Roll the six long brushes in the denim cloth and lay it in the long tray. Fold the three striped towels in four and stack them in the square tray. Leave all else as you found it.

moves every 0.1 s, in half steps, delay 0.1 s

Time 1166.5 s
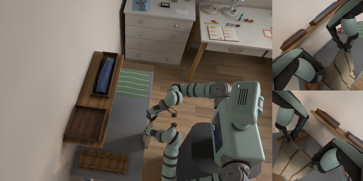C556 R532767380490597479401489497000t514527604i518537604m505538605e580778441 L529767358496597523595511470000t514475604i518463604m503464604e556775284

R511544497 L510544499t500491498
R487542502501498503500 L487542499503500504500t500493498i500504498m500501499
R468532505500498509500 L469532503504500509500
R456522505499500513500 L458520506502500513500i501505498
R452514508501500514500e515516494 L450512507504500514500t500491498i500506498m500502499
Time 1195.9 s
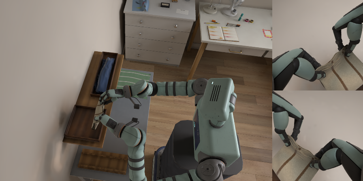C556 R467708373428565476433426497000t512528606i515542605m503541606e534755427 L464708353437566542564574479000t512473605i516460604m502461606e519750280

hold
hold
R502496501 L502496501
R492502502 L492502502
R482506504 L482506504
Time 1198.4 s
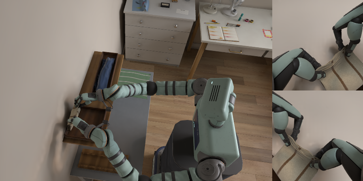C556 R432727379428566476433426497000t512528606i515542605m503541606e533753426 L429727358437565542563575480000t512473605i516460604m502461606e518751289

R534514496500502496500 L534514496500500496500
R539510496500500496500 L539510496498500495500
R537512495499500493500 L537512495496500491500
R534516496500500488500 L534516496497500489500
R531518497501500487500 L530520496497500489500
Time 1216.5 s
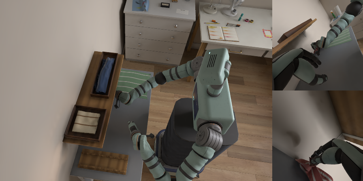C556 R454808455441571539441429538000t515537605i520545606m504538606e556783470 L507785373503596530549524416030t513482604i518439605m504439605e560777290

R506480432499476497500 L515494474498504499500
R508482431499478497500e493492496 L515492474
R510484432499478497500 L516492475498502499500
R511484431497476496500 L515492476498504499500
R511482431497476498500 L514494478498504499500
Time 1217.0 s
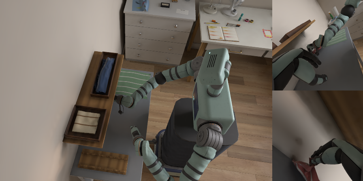C556 R455804435436573525432431525000t514537605i520545606m504538606e555782469 L511784365504596528547523415030t513482604i518439605m504439605e565775285

R513482432498478499500 L516494479498502499500
R520478435499476497500e492490498 L515494481497502498500
R527472439497476496500e493490505 L512492482497504498500
R535468449497484494500e497498501 L511494483
R543464455497490489500 L511496488
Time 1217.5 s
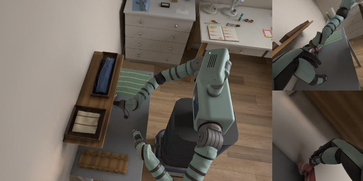C556 R460799416434575510426434511000t514537605i520545606m504539606e554781468 L514782359506596526545521413030t513482604i518439605m504439605e569772280

R550458464498494487500 L510494490498500499500
R555456471498494487500 L509494491
R557456475497494489500 L507494495498500499500
R557456476497496489500e507508488 L506496497498500499500
R556456478498496487500e505506482 L505496498
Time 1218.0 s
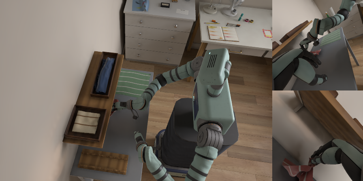C556 R474788406443582504419442507000t514537605i520545606m504539606e556784466 L516782356507597525545519413030t513482604i518439605m504439605e571770278

R555454475498494487500e505510475 L504496497498500499500
R554452482498494487500e505510471 L504496497
R550446489496496486500e497500476 L505496498498500499500
R545440497493496487500e486484488 L505496498
R539436508493496487500e478476499 L504496500
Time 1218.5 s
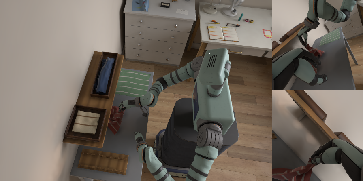C556 R488775401453588498412453505000t514537605i520545606m504539606e557786460 L517782355508597524545518412030t513482604i518439605m504439605e572769277

R531432517492498489500e473470503 L504496500
R525430525491498488500e472466505
R522430526491498488500e472464505
R521430528492496489500e471462502
R521430528492496489500e471460502
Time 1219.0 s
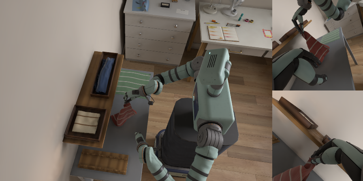C556 R496758406463592490407463505000t514538605i520545606m504539606e551778461 L517782354508597524545518412030t513482604i518439605m504439605e572769277

R521430528491498488500e470454504 L504496500
R520432525492498489500e470446513
R519438524494496490500e470436534
R516452520494498490500e474432547
R513468514e484442546
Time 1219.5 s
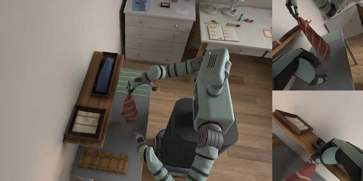C556 R501741412473595482404473505000t514538605i520545606m504539606e543765465 L517782354508597524545518412030t513482604i518439605m504439605e573769277

R510482508497498496500e492468527
Re498492508
hold
hold
hold
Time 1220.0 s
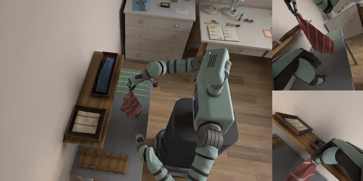C556 R502738413475595480403476504000t514538605i520545606m504539606e540756471 L517782354508597524545518412030t513482604i518439605m504439605e573769277

hold
hold
hold
hold
hold
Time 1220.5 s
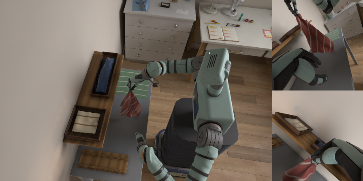C556 R502738413475595480403476504000t514538605i520545606m504539606e540756471 L517782354508597524545518412030t513482604i518439605m504439605e573769277

hold
hold
hold
hold
hold
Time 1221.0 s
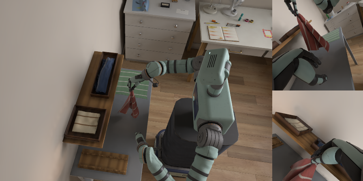C556 R502738413475595480403476504000t514538605i520545606m504539606e540756471 L517782354508597524545518412030t513482604i518439605m504439605e573769277

hold
hold
hold
hold
hold
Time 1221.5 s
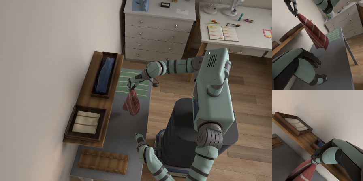C556 R502738413475595480403476504000t514538605i520545606m504539606e540756471 L517782354508597524545518412030t513482604i518439605m504439605e573769277

hold
hold
hold
hold
hold
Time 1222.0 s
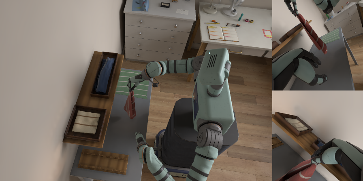C556 R502738413475595480403476504000t514538605i520545606m504539606e540756471 L517782354508597524545518412030t513482604i518439605m504439605e573769277

hold
hold
hold
hold
hold
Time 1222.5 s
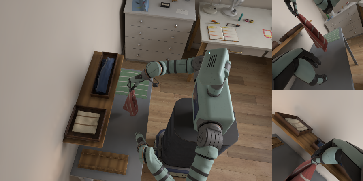C556 R502738413475595480403476504000t514538605i520545606m504539606e540756471 L517782354508597524545518412030t513482604i518439605m504439605e573769277

hold
hold
hold
hold
hold
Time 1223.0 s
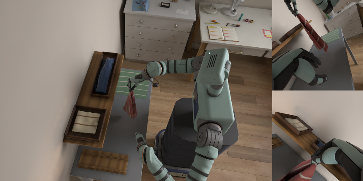C556 R502738413475595480403476504000t514538605i520545606m504539606e540756471 L517782354508597524545518412030t513482604i518439605m504439605e573769277

hold
hold
hold
hold
hold
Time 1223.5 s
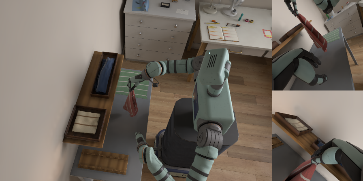C556 R502738413475595480403476504000t514538605i520545606m504539606e540756471 L517782354508597524545518412030t513482604i518439605m504439605e573769277

hold
hold
hold
hold
hold
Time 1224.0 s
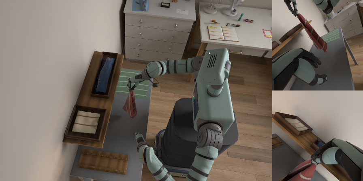C556 R502738413475595480403476504000t514538605i520545606m504539606e540756471 L517782354508597524545518412030t513482604i518439605m504439605e573769277

hold
hold
hold
hold
hold
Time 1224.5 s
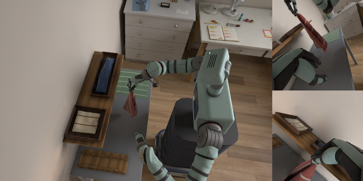C556 R502738413475595480403476504000t514538605i520545606m504539606e540756471 L517782354508597524545518412030t513482604i518439605m504439605e573769277

hold
hold
hold
hold
hold
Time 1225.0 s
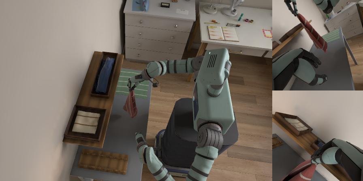C556 R502738413475595480403476504000t514538605i520545606m504539606e540756471 L517782354508597524545518412030t513482604i518439605m504439605e573769277

hold
hold
hold
hold
hold
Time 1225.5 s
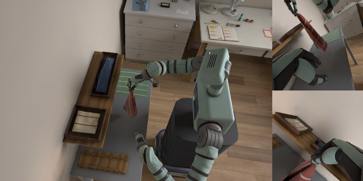C556 R502738413475595480403476504000t514538605i520545606m504539606e540756471 L517782354508597524545518412030t513482604i518439605m504439605e573769277

hold
hold
hold
hold
hold
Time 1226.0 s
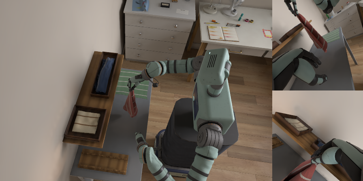C556 R502738413475595480403476504000t514538605i520545606m504539606e540756471 L517782354508597524545518412030t513482604i518439605m504439605e573769277

hold
hold
hold
hold
hold
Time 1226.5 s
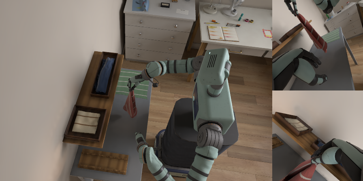C556 R502738413475595480403476504000t514538605i520545606m504539606e540756471 L517782354508597524545518412030t513482604i518439605m504439605e573769277

hold
hold
hold
hold
hold
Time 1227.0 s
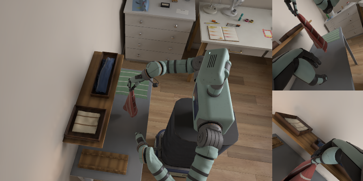C556 R502738413475595480403476504000t514538605i520545606m504539606e540756471 L517782354508597524545518412030t513482604i518439605m504439605e573769277

hold
hold
R503496504492502498500
R503498504485502494500e505508507
R501498503477500492500e507510516
R501498503471500491500e510512519
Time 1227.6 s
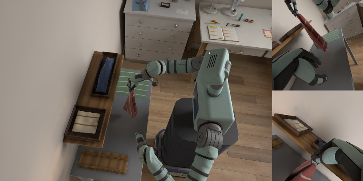C556 R502738413477594475403478507000t514538605i520545606m504539606e541757472 L517782354508597524545518412030t513482604i518439605m504439605e573769277

R503500504469502490500e512516520
R503500504469502490500
R502500501469502490500
R502500501469502490500
R502502501469502490500
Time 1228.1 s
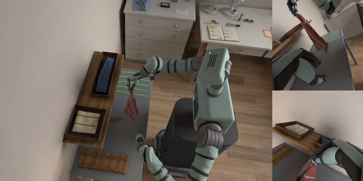C556 R502738413486585450401490512000t514538605i520545606m504539606e544762476 L517782354508597524545518412030t513482604i518439605m504439605e573769277

R502502501469502490500
R501500503468502491500
R501500503468502491500
R502502501469502490500e520540481
R502502501471500491500
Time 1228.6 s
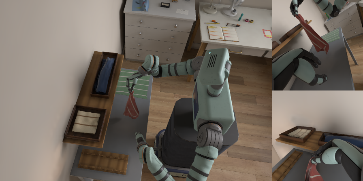C556 R502739412492568427401504515000t514538605i520545606m504539606e548772474 L517782354508597524545518412030t513482604i518439605m504439605e573769277

R502502501475500491500
R503500502481502494500
R503500502490502497500
hold
hold
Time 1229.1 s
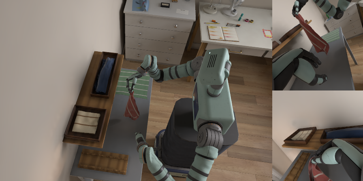C556 R502739411495553415402514514000t514538605i520545606m504539606e552779471 L517782354508597524545518412030t513482604i518439605m504439605e573769277

hold
hold
hold
hold
hold
hold
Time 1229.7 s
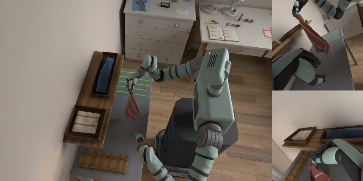C556 R502739411496553415402514514000t514538605i520545606m504539606e552779471 L517782354508597524545518412030t513482604i518439605m504439605e573769277

hold
hold
hold
hold
hold
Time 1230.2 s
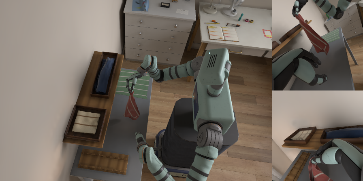C556 R502739411496553415402514514000t514538605i520545606m504539606e552779471 L517782354508597524545518412030t513482604i518439605m504439605e573769277

hold
hold
hold
hold
hold
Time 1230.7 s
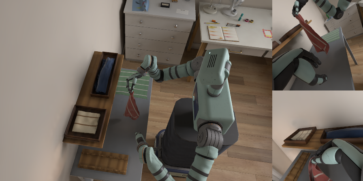C556 R502739411496553415402514514000t514538605i520545606m504539606e552779471 L517782354508597524545518412030t513482604i518439605m504439605e573769277

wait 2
R503496502501492503500 L500498504501498498500
R506496501504486505500 L499498506504494493500
R508496502509480505500 L495498509504492489500
R508496502510474506500e493490501 L494498510505492487500
R508496502510472508500 L494498510507490488500
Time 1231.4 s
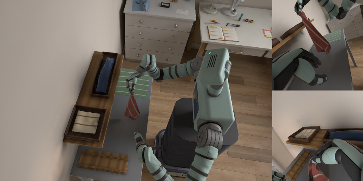C556 R503739411504557418401510502000t514538605i520545606m504539606e552777472 L516782356513596527550517415030t513482604i518439605m504439605e572769277

R509496500510472508500 L494498510508490486500
R511494501511474509500 L494498510508490486500
R511494501511474509500 L494498510507490488500
R509496500510472508500 L495500509505490487500
R509496500510472508500e490486497 L495500509506490485500
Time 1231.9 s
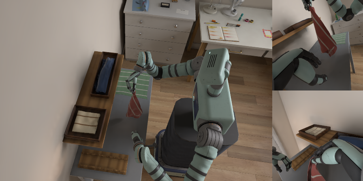C556 R505739411520566427403504477000t514538605i520545606m504539606e549774474 L514782358522591535560515421030t513482604i518439605m504439605e570769278

R509496500510472508500e489486496 L494500510508490486500
R510496499511472509500e489482499 L494500510507490488500
R512496500511472509500e488480500 L494498510507490488500
R511494501510472508500e488480500 L494498510508490486500
R509496500510474508500e489480499 L496500511508490486500
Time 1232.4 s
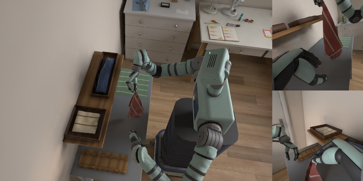C556 R508739411532574441412500452000t514538605i520545606m504539606e547769474 L512783361531585543569512428030t513482604i518439605m504439605e568770280

R510494499510474508500e488480498 L493500512507490488500
R512496500508472511500e491486495 L493500512509490489500
R511498501505472512500e493492492 L494500510511490488500
R511496501502472513500 L494500510511490488500
R511496501501472514500 L494502510510488490500
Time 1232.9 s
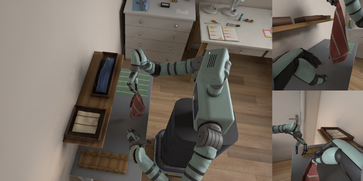C556 R510739411538581456427497431000t513539605i520545606m504539606e544765473 L510783364536576553576509436030t513482604i518439605m504439605e567772282

R511496501501474514500 L494502510510488490500
R510496499502474513500 L494500510513488489500
R510496499502472513500 L493500512513488489500
R511496501502472513500 L493502512512488491500
R511496501502472513500e495492488 L493502512510490490500e503522515
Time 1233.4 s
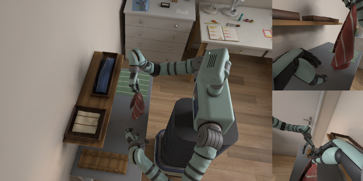C556 R512739411538587467449490415000t513539605i520545606m504539606e543762472 L508784367537566565584507446030t513482604i518439605m504439605e568776284

R511496501501472514500 L494502510510490490500
R512496500501472514500 L494502510512488491500
R512496500502474513500e494482510 L493502512513488489500
R511496501502474513500 L495500513511488488500
R510496503502474513500 L495500513510488490500
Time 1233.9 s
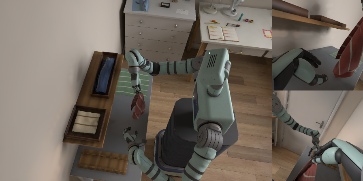C556 R514739411533592478474487404000t513539605i520545606m504540606e541759471 L505785370536554576589503455030t513482604i518439605m504439605e570781287

R510498503501478510500e496484507 L494500510509490491500
R509496500501482507500e497486510 L496500507507494495500
R506496501500490504500e498492503 L500500504504496497500
hold
hold
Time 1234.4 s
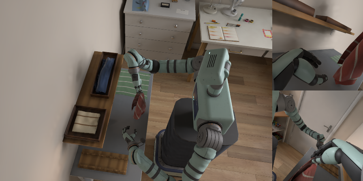C556 R515739412530594484490486401000t513539605i520545606m504540606e540755473 L504786372534547582592500462030t513482604i518439605m504439605e571784289

hold
hold
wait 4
L500496512500502500500
L497496526
L494496536503502499500
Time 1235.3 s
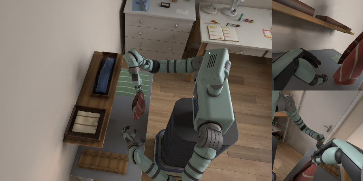C556 R515739412530594484490486401000t513539605i520545606m504540606e540755473 L504786373534547582592500461030t513482604i518439605m504439605e570784289

L494496540
L495496543503502499500
L495496543
L493496542503502499500
L493496542
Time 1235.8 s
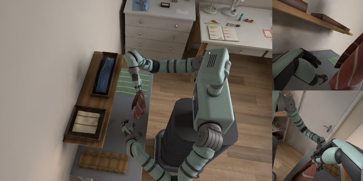C556 R515739412530594484490486401000t513539605i520545606m504540606e540755473 L502786384536545582591500459030t513482604i518439605m504439605e564786295

L493496542503502499500
L493496542
L496498541503500499500
L496496541503502499500
L497498542
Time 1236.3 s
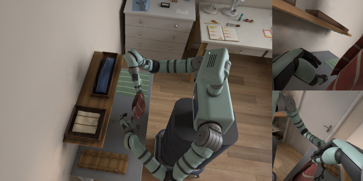C556 R515739412530594484490486401000t513539605i520545606m504540606e540755473 L499785395538542582591500458030t513482604i518439605m504439605e558787303

L500502541501500498500e487510536
L507506541
L510508540502500501500
L514510537
L517512535
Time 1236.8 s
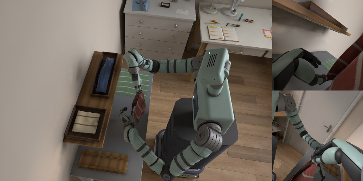C556 R515739412530594484490486401000t513539605i520545606m504540606e540755473 L499787406540540583590500457030t513482604i518439605m504439605e556790312

L516510529
L513508521
L509504512
hold
L502496501
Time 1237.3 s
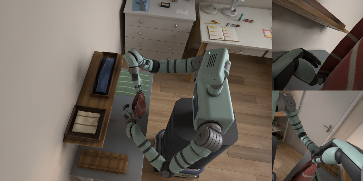C556 R515739412530594484490486401000t513539605i520545606m504540606e540755473 L503790413539540583590500457030t513482604i518439605m504439605e556792316

hold
hold
hold
hold
hold
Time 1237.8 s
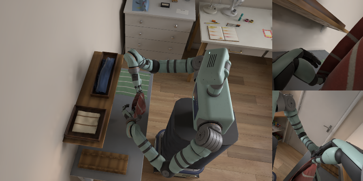C556 R515739412530594484490486401000t513539605i520545606m504540606e540755473 L502790413539540583590500457030t513482604i518439605m504439605e556792316

hold
Lt500498500i500503500m500502500
Lt500495500i500505500m500504500
Li500505500
Lt500496500i500505500m500504500
Lt500496500i500505500m500504500
Li500505500m500504500
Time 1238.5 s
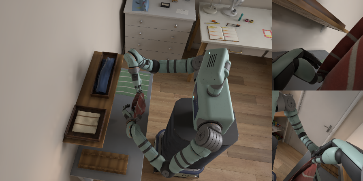C556 R515739412530594484490486401000t513539605i520545606m504540606e540755473 L502790413539540583590500457020t513477604i518445605m504444605e556792316

Lt500497500i500506500m500504500
Lt500497500i500506500m500504500
Lt500496500i500506500m500504500
Lt500496500i500506499m500504500
Lt500496500i500506499m500504500
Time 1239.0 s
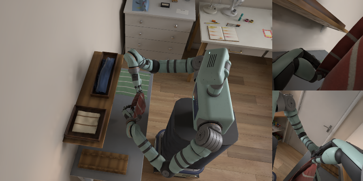C556 R515739412530594484490486401000t513539605i520545606m504540606e540755473 L502790413539540583590500457008t513472604i518453606m504450605e556792316

Lt500496500i500504500m500504500
Lt500496500m500504500
Lt500496500i500504499m500504500
Lt500495500i500505498m500504500
Lt500494500m500505500
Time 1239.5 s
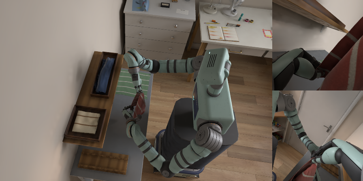C556 R515739412530594484490486401000t513539605i520545606m504540606e540755473 L502790413539540583590500457000t513469605i518457606m504455605e556792316

Lt500498500m500505500
Lt500498499m500506500
Lt500490497i499503499m500502498
Lt501483495i499507498m500503497
Lt502478492i498510496m500504496
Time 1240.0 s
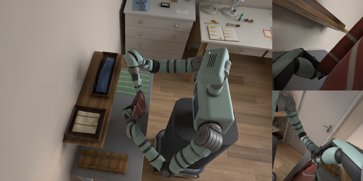C556 R515739412530594484490486401000t513539605i520545606m504540606e540755473 L502790413539540583590500457000t513469606i518458605m504459606e556792316

Lt502478492i498512495
hold
hold
Lm501506497
hold
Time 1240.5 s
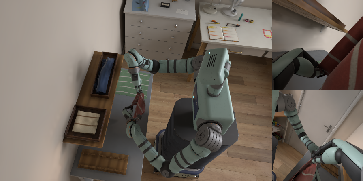C556 R515739412530594484490486401000t513539605i520545606m504540606e540755473 L502790413539540583590500457000t512467605i514457605m503458605e556792316

hold
hold
hold
hold
hold
